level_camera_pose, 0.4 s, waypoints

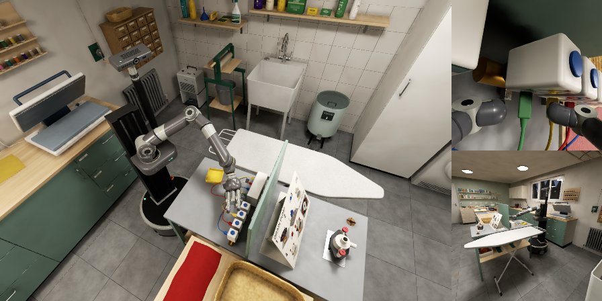R 31 1176 574, 23 57 -79, -27 -74 -62, 40, tips 0 -32 157, 30 122 159, 0 31 160, -30 122 159. Base. Camera 2134, -3 75 66, 100 4 0
R508794394523557421473426438040t500500500i500500500m500500500r500500500 B500500500

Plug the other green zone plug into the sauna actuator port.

R501781404538573443463455419040i500503497r500504497
